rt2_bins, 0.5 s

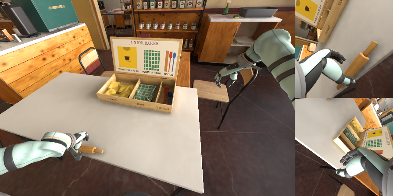R 664 -184 1008, 11 -25 -96, 15 96 -23, 20, tips 12 23 105, 18 55 105, 4 56 105. L 276 430 808, -18 22 -96, -97 -18 14, 58, tips 13 -4 105, 18 -75 105, 4 -74 105. Base. Head 17 36. Camera 157 27 1346, 68 24 -69, 29 -95 -5

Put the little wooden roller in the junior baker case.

0 128 128 128 128 128 128 194 128 128 128 128 128 128 128 128 128 127 126 113 129 125 127 74 128 128 128 128 128 128 128 128 128 128 128 128 128 128
